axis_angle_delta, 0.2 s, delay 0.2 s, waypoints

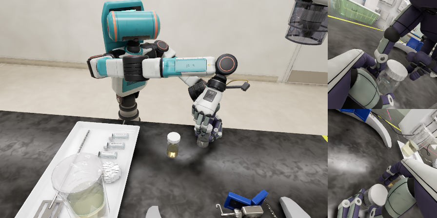R 692 -101 88, 1 0 -100, 22 -98 0, 54, tips 15 13 122, 24 82 123, 6 82 123, -8 32 78, -18 32 70. L 692 -94 38, 32 -85 -42, -94 -35 0, 36, tips 15 -19 121, 24 -71 123, 7 -71 123, -8 -30 74, -17 -31 66. Camera 996 -593 557, -59 55 -58, 66 75 4

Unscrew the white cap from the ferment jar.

right position: 0.0 0.0 0.0; rotation: -0.28 0.95 0.14 0.7; gripper: 3.4; thumb: 0.0 1.1 0.0; index: 0.0 -1.0 0.0; middle: 0.0 -0.9 0.0; ring: 0.0 0.0 0.0; little: 0.1 0.0 0.0
left position: 0.0 0.1 0.0; rotation: 0.91 0.41 0.02 0.5; gripper: 2.1; thumb: 0.1 -1.9 -0.5; index: -0.1 1.0 -0.2; middle: -0.1 1.1 -0.3; ring: 0.0 0.2 -0.6; little: 0.1 0.1 -0.5
